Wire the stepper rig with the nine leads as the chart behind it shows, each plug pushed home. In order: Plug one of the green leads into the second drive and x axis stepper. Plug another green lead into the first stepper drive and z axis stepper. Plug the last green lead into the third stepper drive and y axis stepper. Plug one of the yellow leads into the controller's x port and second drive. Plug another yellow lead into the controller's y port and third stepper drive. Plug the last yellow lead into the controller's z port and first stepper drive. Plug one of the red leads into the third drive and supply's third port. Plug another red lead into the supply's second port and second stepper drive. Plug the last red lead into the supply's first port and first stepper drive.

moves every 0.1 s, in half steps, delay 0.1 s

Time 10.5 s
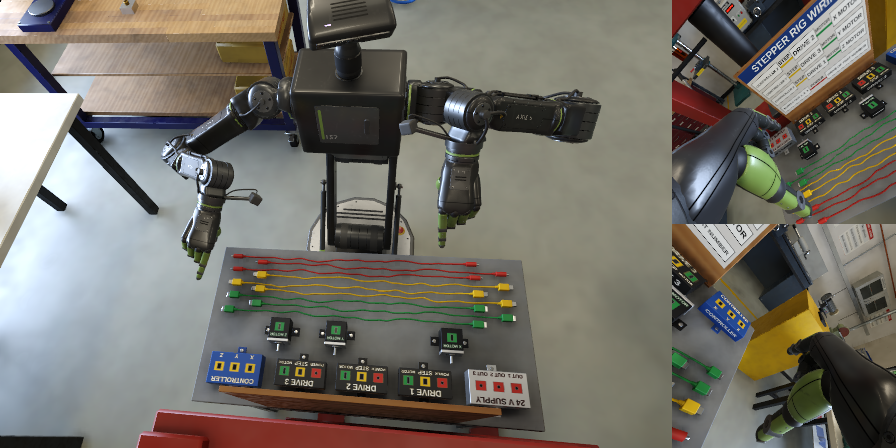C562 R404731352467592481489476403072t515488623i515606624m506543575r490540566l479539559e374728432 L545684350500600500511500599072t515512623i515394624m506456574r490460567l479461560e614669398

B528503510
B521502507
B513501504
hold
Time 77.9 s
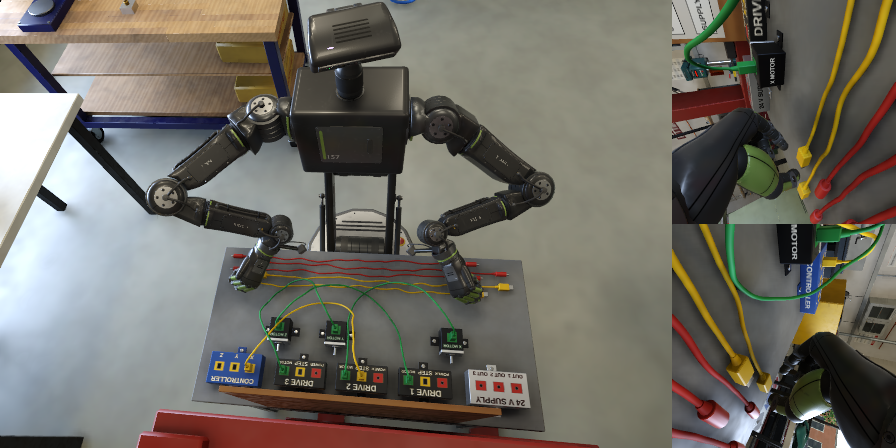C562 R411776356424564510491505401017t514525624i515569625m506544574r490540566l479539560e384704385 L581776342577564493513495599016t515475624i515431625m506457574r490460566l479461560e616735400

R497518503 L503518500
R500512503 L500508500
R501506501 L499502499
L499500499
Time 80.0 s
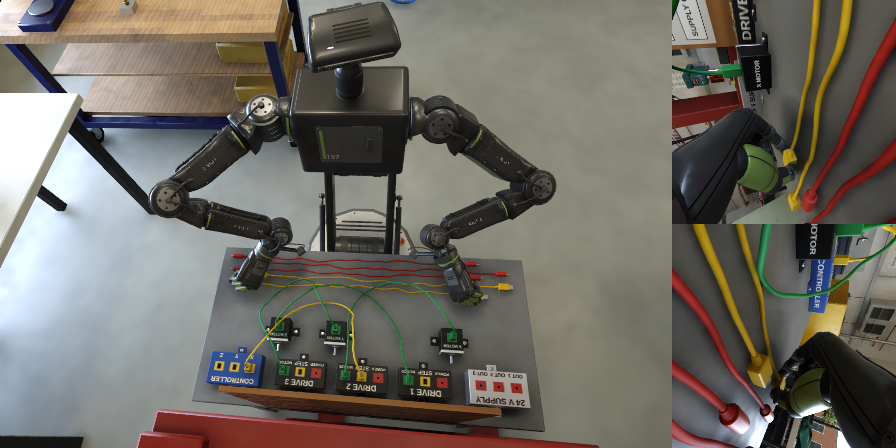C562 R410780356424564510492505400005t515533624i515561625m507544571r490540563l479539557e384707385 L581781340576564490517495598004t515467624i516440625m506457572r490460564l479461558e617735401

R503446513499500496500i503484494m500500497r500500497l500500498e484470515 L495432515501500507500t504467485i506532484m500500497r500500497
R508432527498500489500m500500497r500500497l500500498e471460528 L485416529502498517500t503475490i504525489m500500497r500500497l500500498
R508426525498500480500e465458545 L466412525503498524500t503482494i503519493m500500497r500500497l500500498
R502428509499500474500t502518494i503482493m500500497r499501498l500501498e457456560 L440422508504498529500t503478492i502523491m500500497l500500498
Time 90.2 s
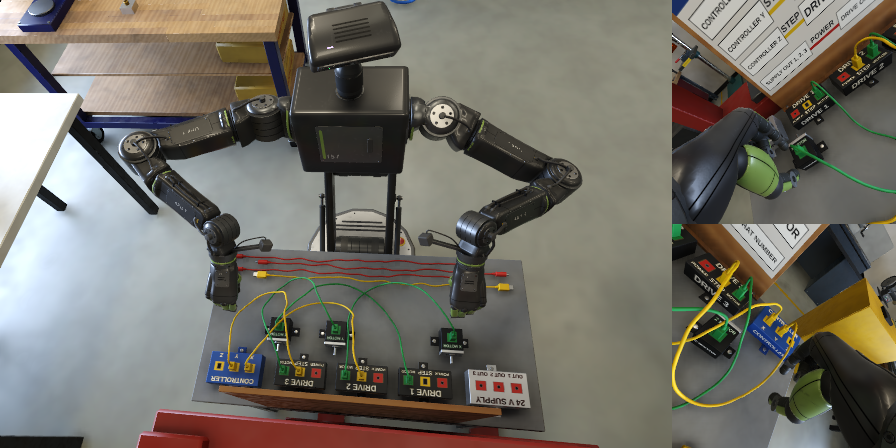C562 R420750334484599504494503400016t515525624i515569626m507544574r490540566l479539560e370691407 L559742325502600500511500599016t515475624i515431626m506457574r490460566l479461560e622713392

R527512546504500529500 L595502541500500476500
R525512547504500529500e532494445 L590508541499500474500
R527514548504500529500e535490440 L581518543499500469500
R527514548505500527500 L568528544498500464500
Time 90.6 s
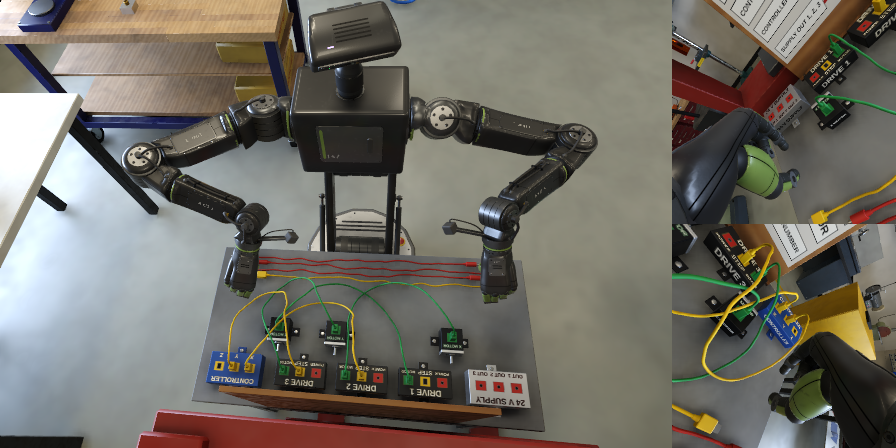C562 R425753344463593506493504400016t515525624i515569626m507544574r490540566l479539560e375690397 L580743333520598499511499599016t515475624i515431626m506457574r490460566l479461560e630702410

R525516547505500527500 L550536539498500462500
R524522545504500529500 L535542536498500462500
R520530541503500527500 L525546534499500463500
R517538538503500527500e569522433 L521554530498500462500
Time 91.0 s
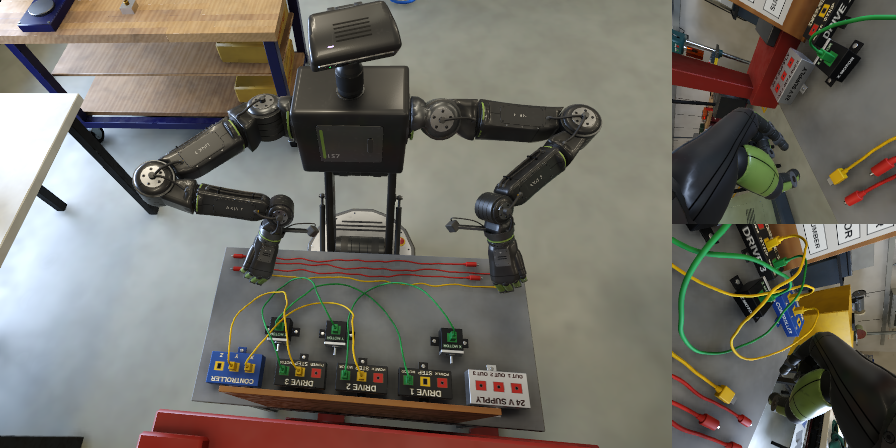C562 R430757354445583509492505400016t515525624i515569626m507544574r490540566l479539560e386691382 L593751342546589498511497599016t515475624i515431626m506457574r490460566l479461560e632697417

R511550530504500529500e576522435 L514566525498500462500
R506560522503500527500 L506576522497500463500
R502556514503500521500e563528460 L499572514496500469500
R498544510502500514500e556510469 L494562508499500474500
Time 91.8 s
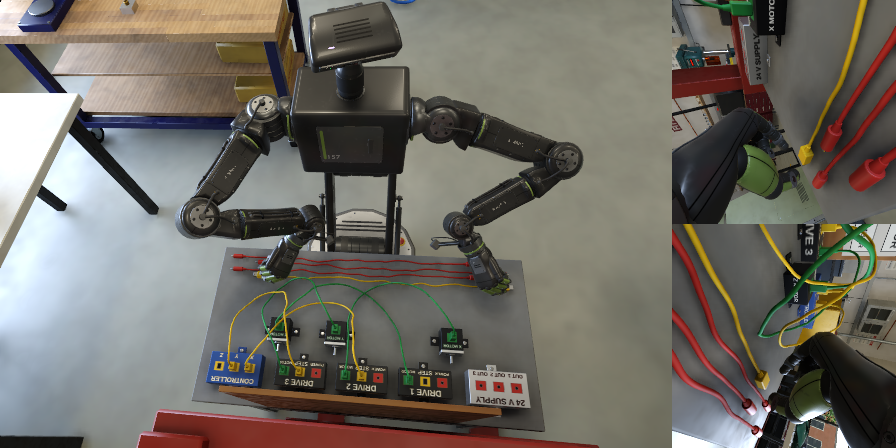C562 R432773361424564511491505401016t515525624i515569626m507544574r490540566l479539560e408699366 L598774348576565497508495600016t515475624i515431626m506457574r490460566l479461560e627717408

hold
hold
R497500500 L497496500
R494502500 L494496500
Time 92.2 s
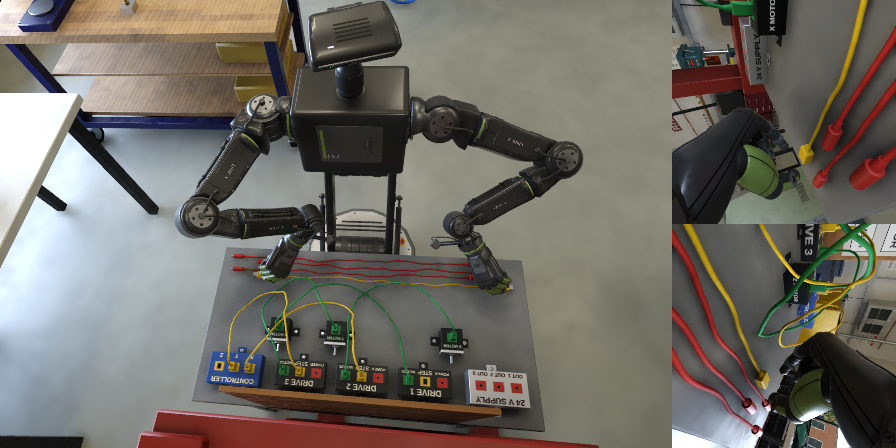C562 R432773361424564511491505401016t515525624i515569626m507544574r490540566l479539560e408699366 L598773348576565497508495600016t515475624i515431626m506457574r490460566l479461560e627716408

hold
hold
hold
R494504502500492500500 L506506500
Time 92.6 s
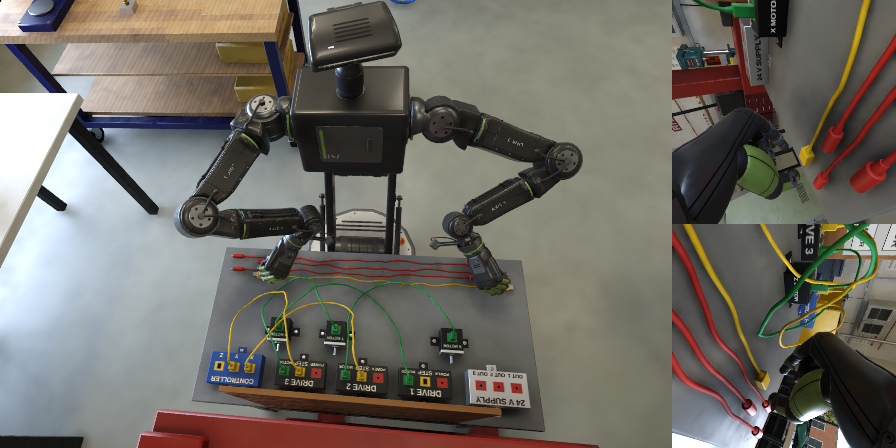C562 R431773361424564511491505401016t515525624i515569626m507544574r490540566l479539560e408699366 L597773347576565497508495600016t515475624i515431626m506457574r490460566l479461560e627717408

R489508502500484500500 L510516499500502497500
R486512502500478500500 L510520499
R486516502499478501500 L507518499
R489520502500484500500 L503516500
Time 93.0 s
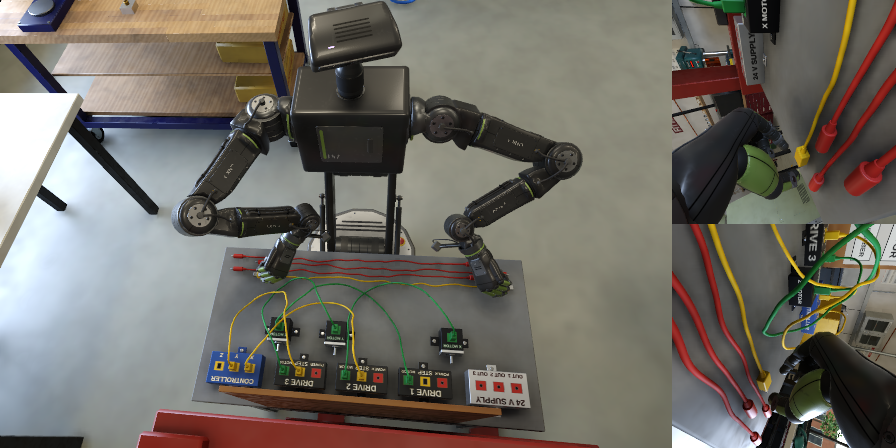C562 R430775361423564503501506400016t515525624i515569626m507544574r490540566l479539560e406699367 L599776347577564496509495599016t515475624i515431626m506457574r490460566l479461560e627717408

R493522504500490500500 L500514503
R497516503 L500512503
R499508501 L499512501
R499502496
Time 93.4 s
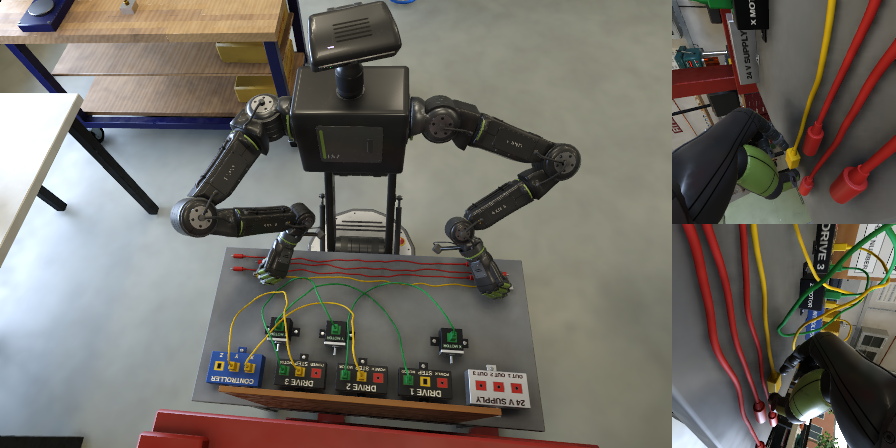C562 R428779360423564496509505401016t515525624i515569626m507544574r490540566l479539560e406701367 L600780347577564496509495599016t515475624i515431626m506457574r490460566l479461560e627718408

R498500494
R498500491
R498500491e501494499
R499502493e504492496
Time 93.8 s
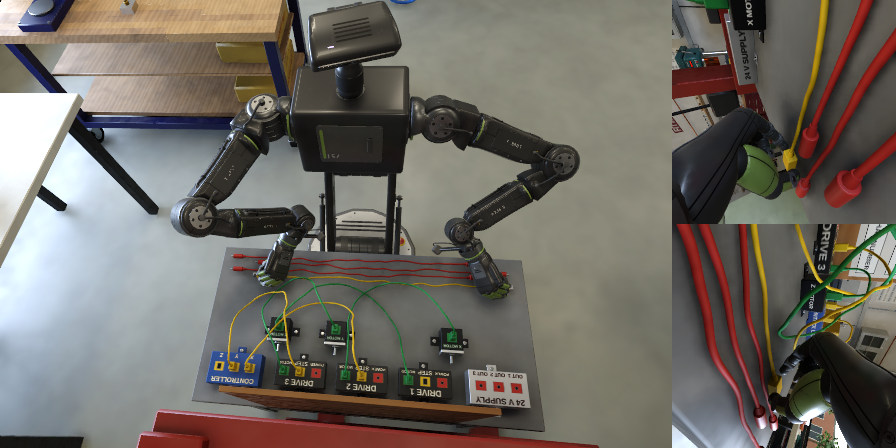C562 R428780359423564496509505401016t515525624i515569626m507544574r490540566l479539560e406700367 L600781346577564496509495599016t515475624i515432626m506457574r490460566l479461560e627719408

R499502496
hold
R499500501 Li500500499
hold
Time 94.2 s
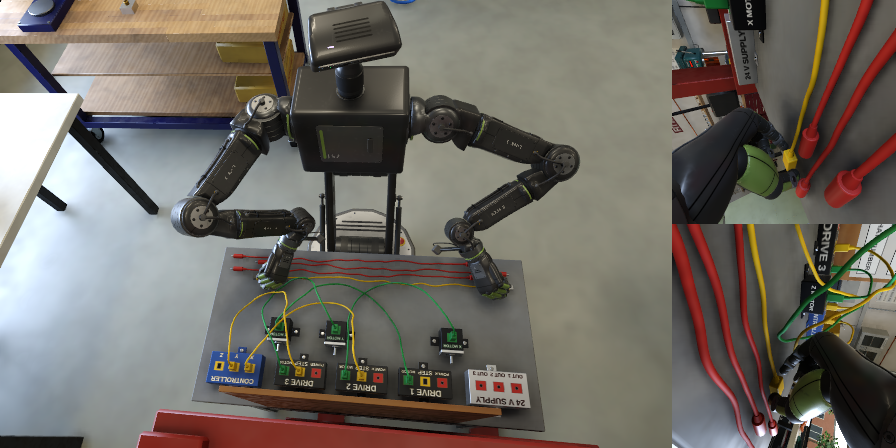C562 R428780358423564496509505401016t515525624i515569626m507544574r490540566l479539560e406700366 L600781346577564496509495599016t515475624i515432625m506457574r490460566l479461560e627719408

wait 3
R497500503
Li501500501
R498500504
hold
Ri500499499
hold
Rt500503501i500494500 Lt500496500i500505500
Ri500497500
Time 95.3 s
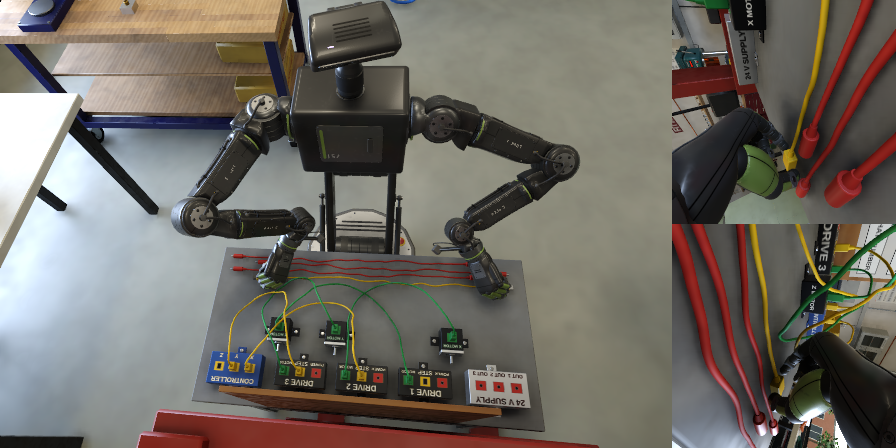C562 R428780358423564496509505401016t515525624i515568625m507544574r490540566l479539560e406700366 L600781346577564496509495599016t515475624i515432625m506457574r490460566l479461560e627719408

Rt500504500i500496500 Lt500496500i500506500
Rt500506500i501494500 Lt500496500i501507499
Ri501495500 Lt500496500i501507499
Rt500505500i501494500 Li501507499
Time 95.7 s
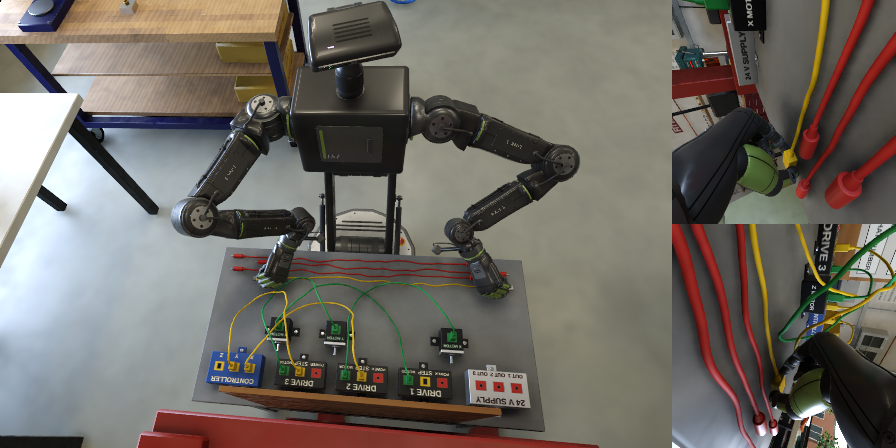C562 R428780358423564496509505401010t515530625i515565626m507544574r490540566l479539560e406700366 L600781346577564496509495599009t515470624i515436626m506457574r490460566l479461560e627719408

R497500503t500501500i500497500 Lt500495499i501507498
Rt501514495i502484495m500500499r500500499l500500499 Lt502481493i504520492m500500497r500500498l500499498
Rt503527488i505472487m500500497r500500497l500500497 Lt504468486i507532484r500500497l500500497
Rt505536482i508463480 Lt504465483i507534481m500500497l501500497
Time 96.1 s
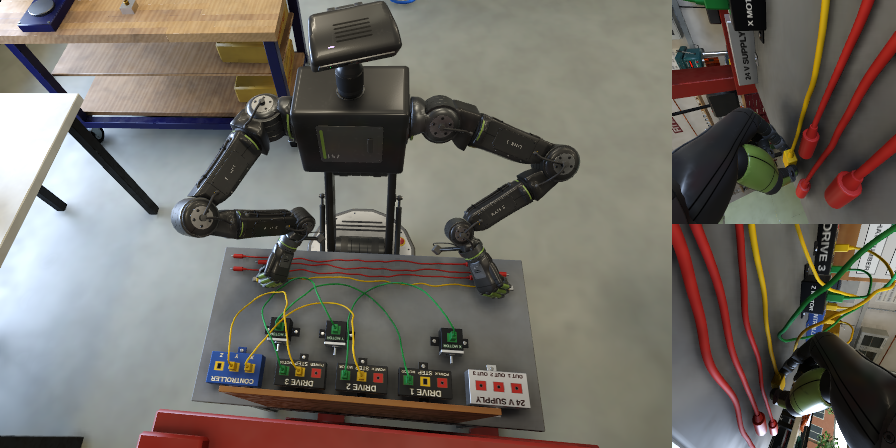C562 R428780358423564496509505401006t515533625i515563626m507544574r490540566l479539559e406700366 L600781346577564496509495599005t515468624i516439625m506457574r490460566l479461559e627719408

R500486503m500500497r500500497l501500497 L498486504i507535481m500500497r500500497l501500497
R502464506500500497500m500500497r500500497 L498462507500500503500t504469486i506532484m500500497r500500497
R508438506501500492500t504528487i506471486m500500497r500500497l501501498 L498434513499500508500t504471487i506531485m500500497r500500497l500500498
R518418508501502483500t502521492i504478491m500500497r500500497l500500498e472436520 L494414524500500516500t503478492i504524490m500500497r500500497l500500498
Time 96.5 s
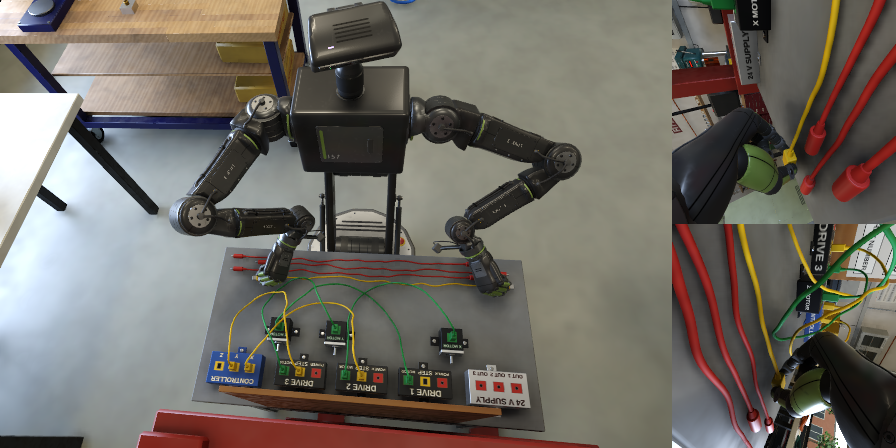C562 R428777358424564496509505401004t515534624i515561625m507544570r490540562l479539556e405698367 L600777347576565496509495599004t515467624i516440625m506456569r491460562l479461555e627717409

R514414498499504474500t502516495i503483494m500500497r500500497l500500498 L485410519503498524500t502485495i502517494m500500497l500500498
R501420480499504469500t502518494i503481493m500500497l500500498 L472418498504498531500t502483495i502519493m500500497r500499497l500499498
R488430468501504465500t502517494i503482493m500500497r500501497l500501498 L460428479504500534500t503479492i503523490m500500497l500499498
R483436462501504462500i503483494m500500497e409472602 L458432470503500537500t503480493i504521492m500500497
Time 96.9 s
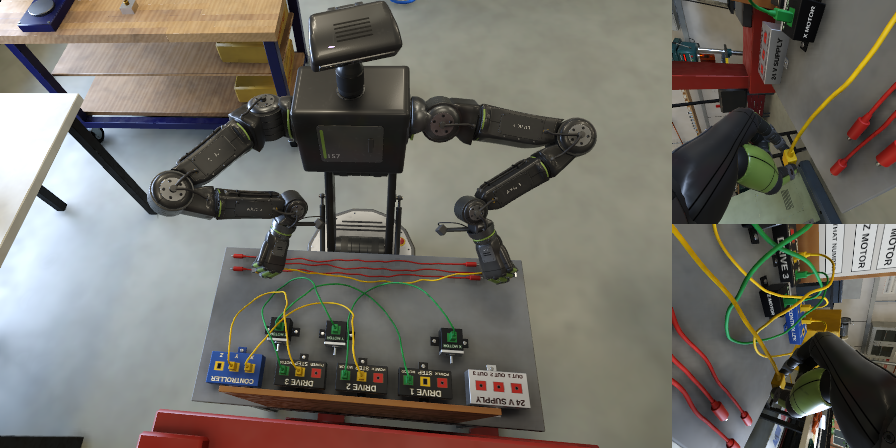C562 R431760357436577498508503400005t515533624i515561625m507544566r491540559l479540553e394683376 L596760349564577497510495599005t515468624i515439625m507456566r491460558l479461553e631703414

R480442456499502463500l500501499e417498603 L455438465503498537500t503484495i503517494m500499498r499499499l500499499
R476448452498502464500t502519493i503481493m500501498r499501499l500501499 L453446459503500537500t502482494i503519493
R471458446498504464500t502517494i503483494 L449458449503500537500t502484495i502517494r499499499l500499499
R467468441499504463500r499502499l500501499 L447468437502500536500r500499499e482530446
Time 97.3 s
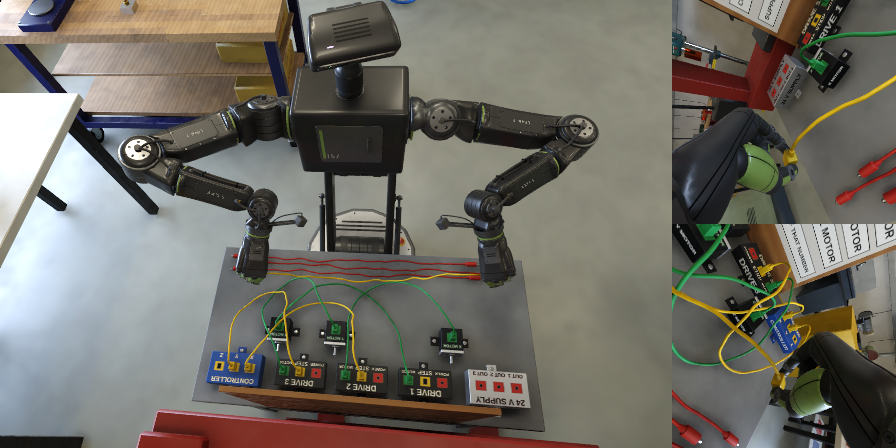C562 R428748348459591499506502400005t515533624i515561625m507545563r490541557l479541551e377680397 L586748341541591500511495599005t515468624i515440625m507455563r490459557l478459551e631702412

R463478437499504463500 L442478428502500536500r500498499e476534436
R459484432499504463500t503521493i503479492 L440484423502500536500e471534434
R459488432499502463500t504524491i504476490 L440490423503500537500e467534436
R459488432498504464500t504528488i505472487 L440488423502500536500t502482494i503519493
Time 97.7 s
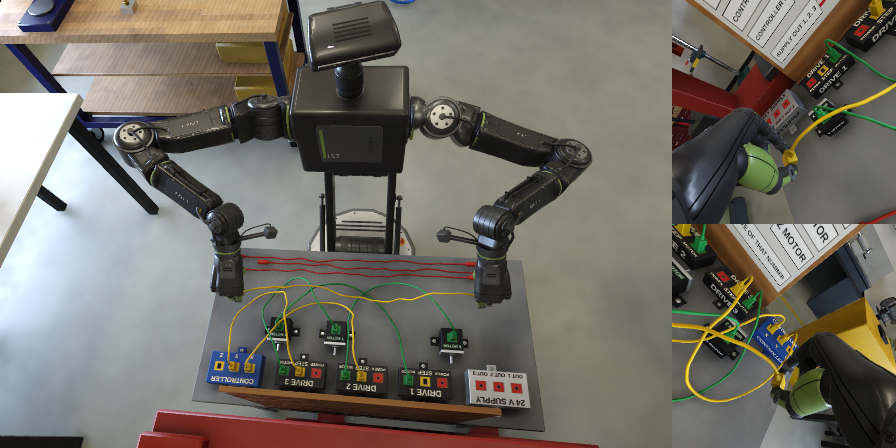C562 R422744334486599501504501400005t515533624i516561625m507545563r490543556l478542551e371683409 L572743326515599502512496599006t515468624i515440625m507455563r490457556l478459551e626709398

R457490434498504464500t504531486i506469485 L440490423502500536500t503478492i504522491
R459490435498504464500t505534484i507467483 L441490424502500536500t504475490i505526489
R459490432498504464500t505536482i507465481 L441490424501498537500t504471487i506529486
R459492432499504463500 L441490424501498537500t504468485i506532484
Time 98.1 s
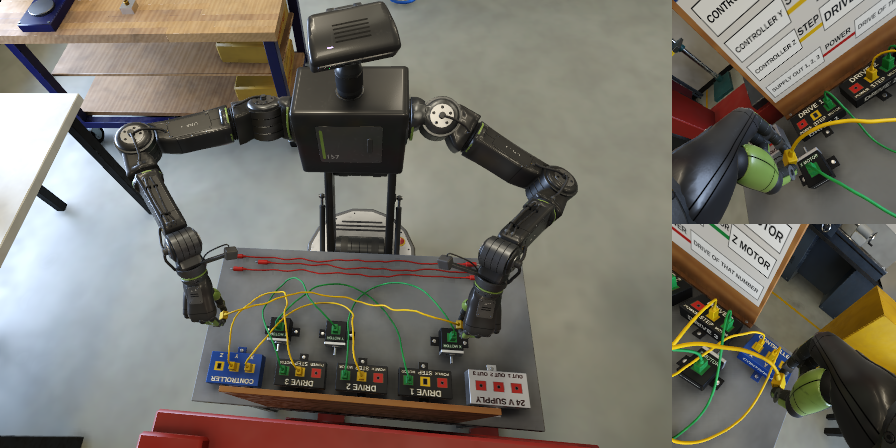C562 R414742318513599500502500400004t515534624i516561625m507545562r490543556l478542550e370686410 L558741309487599505514496599005t515468624i516440625m507455563r490457556l478459551e617716385

R462498435499504463500 L445496426502500536500t505465483i507534481
R465508440498504464500t505532485i506467484 L451508429502500536500i507535481
R471526449498504464500t504527489i505472488 L464528441501498537500
R480546459498504464500t505530486i506469485 L479554455501498537500
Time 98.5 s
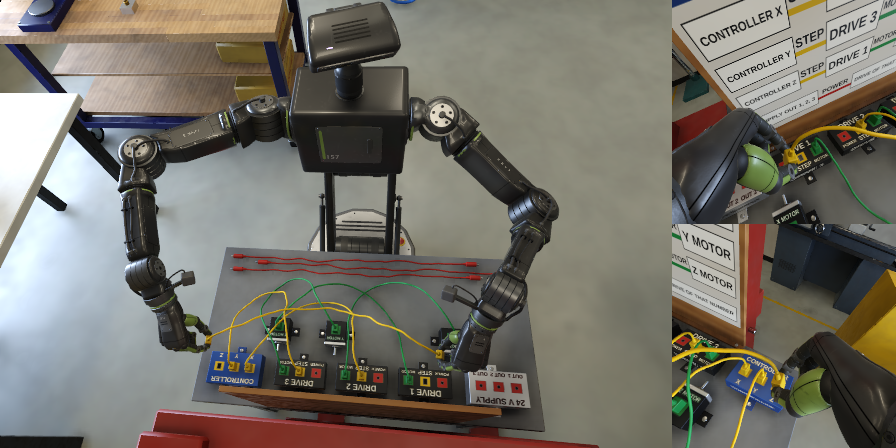C562 R406742304540592500499500400004t515534624i516561625m507545562r490543556l478542550e372690402 L545740292461592508515498599004t515467624i516440625m507455563r490457556l478459551e605722374

R488562471499504466500t505533484i507466482e521552463 L492572470501498534500
R494574481499504472500t505535483i507465481 L500582482501498528500
R499568490498504480500 L504574489502498520500
R501558499 L503560497
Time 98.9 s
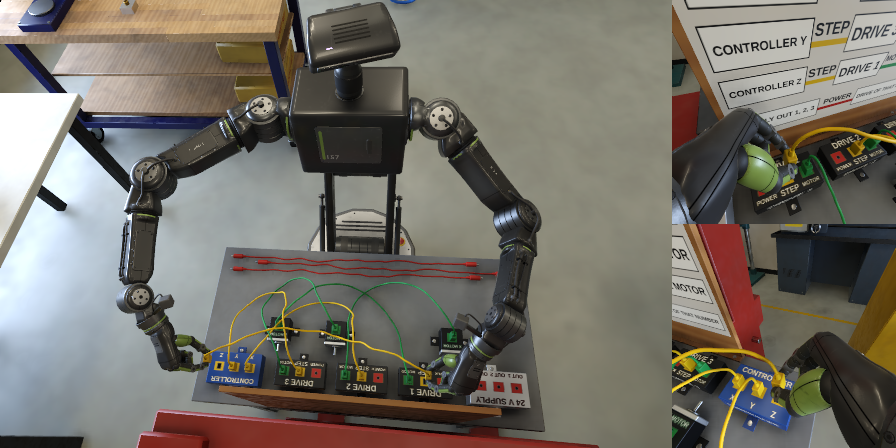C562 R403754296561579498497500400004t515534624i515561625m507545562r490543556l478542550e376702395 L540754284440579509514500599004t515467624i516440625m507455563r490457556l478459551e600731374

R501534501i507465481 L501536501
R503512503t504528487i505471486 L501516504t504469485i506532483
R503500503t503521492i503478491m500500499r500501499 Lt503476491i504525489m500499499r500500499l500499500
Rt503516495i503483494 Lt503484495i503517494
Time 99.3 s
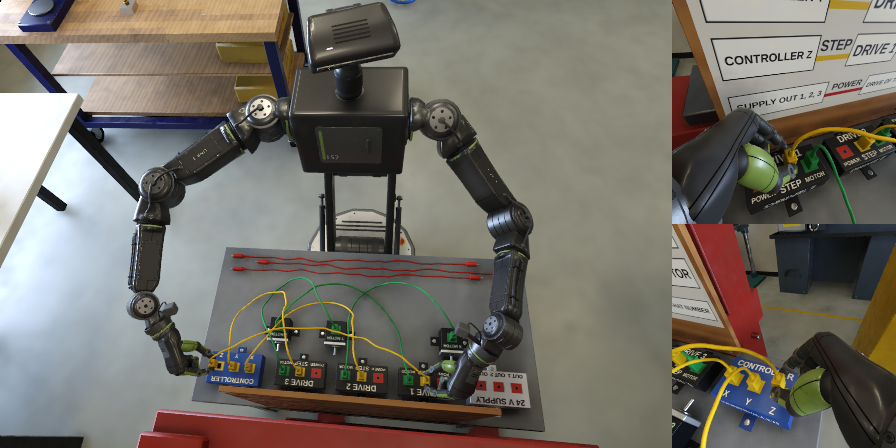C562 R403763295564577497496500400004t515534624i516561625m507545562r490543556l478542550e378708394 L540763283436577509514500599004t515467624i516440625m507455563r490457556l478459551e598736375

Lt502485495i502517494
hold
Lt503484495
R504494502 L501496504
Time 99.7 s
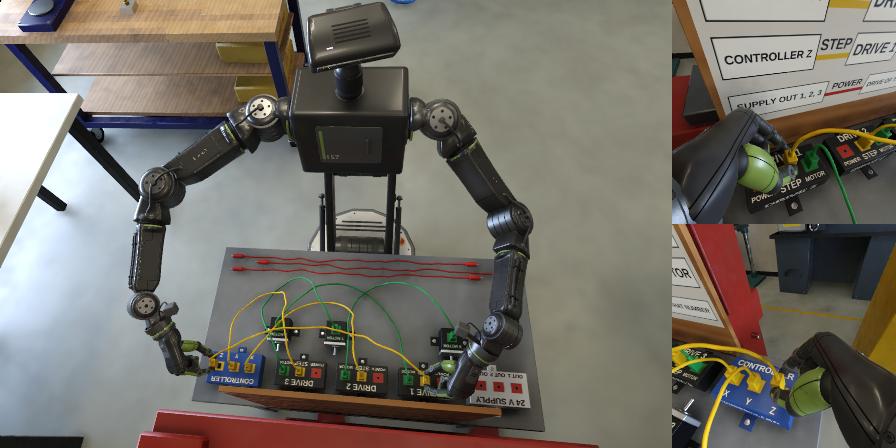C562 R403763295564577497496500400005t516533624i516561626m507545562r490543555l478542550e378708393 L540763283436577509513500599006t515468624i516440626m507454562r490457555l478458550e598736376

hold
L503498503
hold
hold
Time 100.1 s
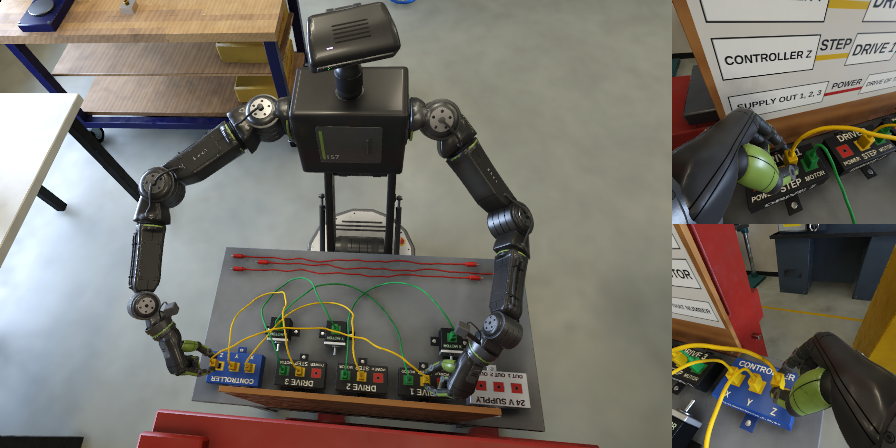C562 R404762295564577497496500400005t516533624i516561626m507545562r490543555l478542550e378707393 L541763283437577509513500599006t516468624i515440625m507454562r490457555l478458550e598736376

hold
Re503512497
R503496503e503524500
Re504530502 Le500494497
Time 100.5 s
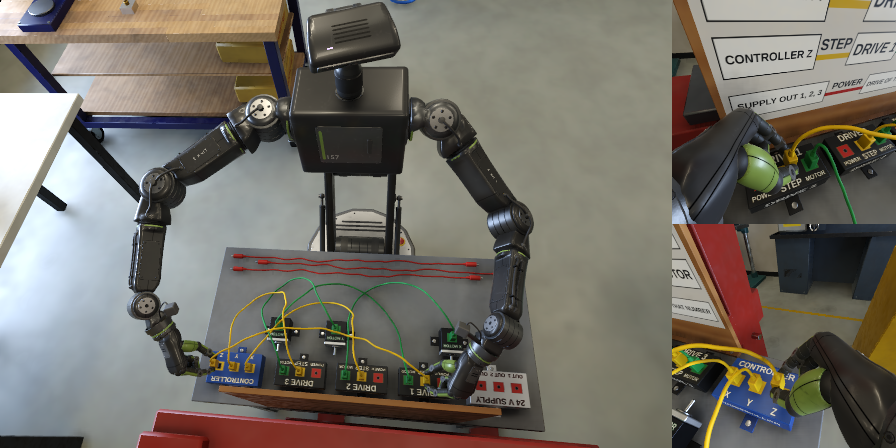C562 R404762295564577497496500400005t516533624i516561626m507545562r490543555l478542550e378708394 L541763283436577509513500599006t516468624i515440625m507454562r490457555l478458550e598736376

Re506532500
Re507532499
Re509534498 Lt501483494m500500501r500500501
Re510532499
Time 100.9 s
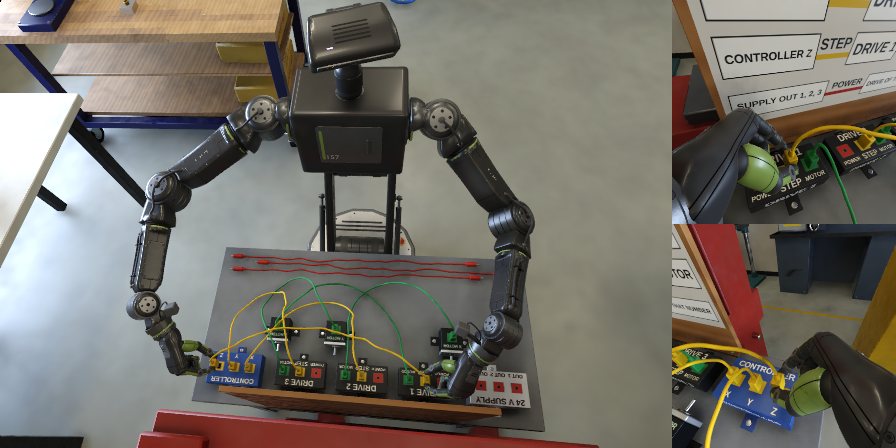C562 R404762295564577498496500400005t516533624i516561626m507545562r490543555l478542550e379715395 L540763283437577509513500599006t516468624i515440625m507454562r490457555l478458550e598735376

Re511532498
Re514534498
Re516534497
Re519534494
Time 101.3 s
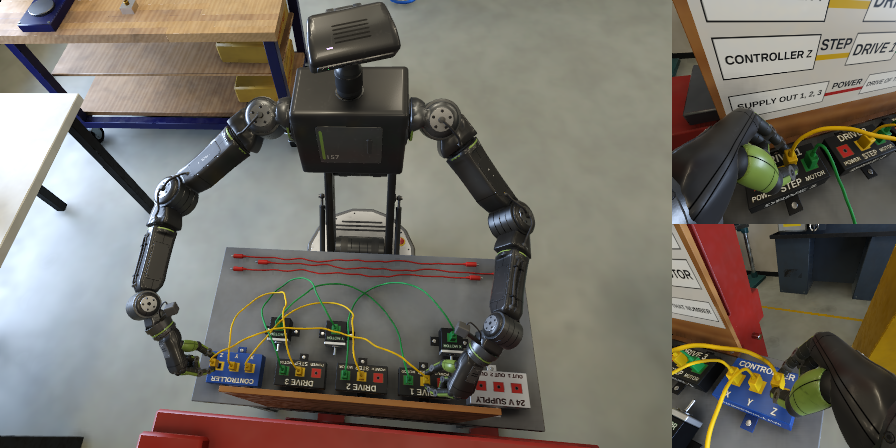C562 R404762295564577497496500400005t516533624i516561626m507545562r490543555l478542550e380721396 L541763283437577509513500599006t516468624i515440625m507455562r490457556l478458551e598735376

Re520534493
Rt504518494i502483494m500500501r500500501e522534491
Re523534490
Re528532489
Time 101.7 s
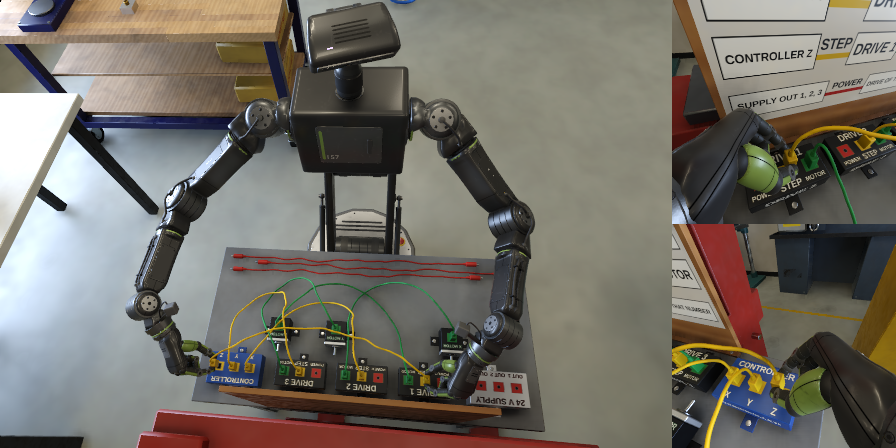C562 R404762295564577497496500400005t516533624i516561626m507545562r490543556l478542550e384729396 L541763283436577509513500599006t516468624i515440625m507455563r490457556l478458551e598735376

Re531532486
Re532530485
Re534528484
Re535524482
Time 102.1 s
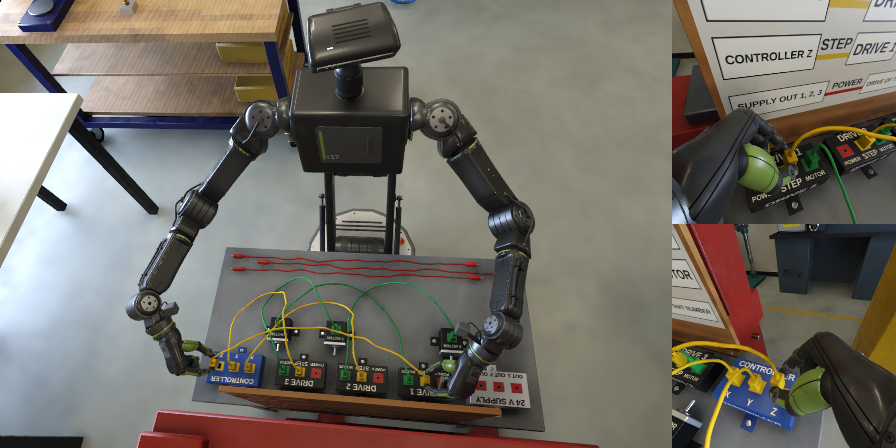C562 R404762295564577497496500400005t517533624i516561625m507545562r490543556l478542550e390736394 L541763283437577509513500599006t516468624i515440625m507455563r490457556l478458551e598735376

Rt501518494e538522480
Re529516482
hold
R500498503500500500500
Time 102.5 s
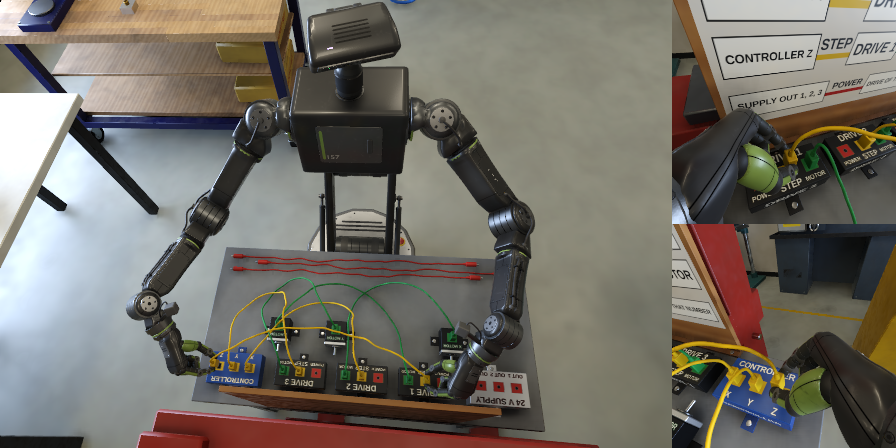C562 R404762295564577497496500400005t517533624i516561626m507545562r490543556l478542550e397741391 L541763283436577509513500599006t516468624i515440625m507455563r490457556l478458551e598735376

hold
hold
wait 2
L500500503499500501500
R501502501493498498500 L501506504496498504500
